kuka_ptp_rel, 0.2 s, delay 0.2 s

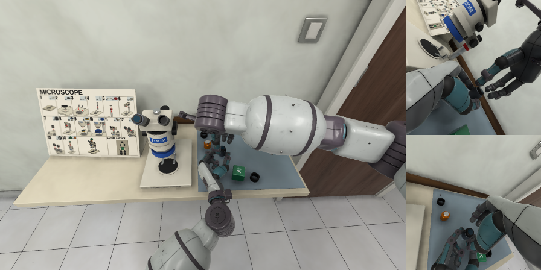R joints 101 37 -81 117 38 -110 106, 693 -105 875, 1 -4 -100, 81 -59 3, 48, tips 21 24 153, 34 92 155, 9 92 154. L joints 38 10 -49 106 112 54 -15, 690 -105 824, 81 -58 2, -58 -81 1, 12, tips 23 -36 153, 23 -82 155, 9 -55 79. Torso joints 399. Base. Head -3 43. Camera 232 -4 1355, 73 -4 -68, -5 -100 0

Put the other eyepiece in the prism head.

R: PTP_REL {A1 -0.68, A2 -0.12, A3 -0.36, A4 -0.40, A5 -0.79, A6 0.53, A7 0.14}
R: GRIP(48.8)
L: GRIP(0.0)
L: SET_thumb({thumb_x -1.0, thumb_y 0.2, thumb_z 0.2})
L: SET_index({index_x 0.2, index_y 1.1, index_z -0.6})
